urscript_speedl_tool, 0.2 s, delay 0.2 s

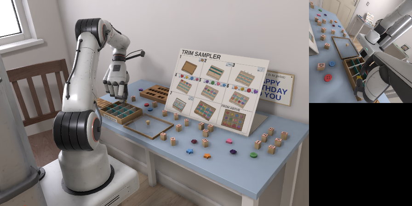R -198 579 1247, -1 100 -5, -14 -5 -99, 6, tips 25 47 155, 26 84 157, 9 64 89, -14 60 80, -31 60 72. Base. Camera 623, -4 43 90, 100 8 0

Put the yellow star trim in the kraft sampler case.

speedl(in_tool([0.000, 0.000, 0.000, 0.00, 0.00, 0.00]), a=5)
rq_move(255)
set_thumb([0.000, 0.000, 0.000])
set_index([0.000, 0.000, 0.000])
set_middle([0.000, 0.000, 0.000])
set_ring([0.000, 0.000, 0.000])
set_little([0.000, 0.000, 0.000])
set_base([0.000, 0.000, 0.00])
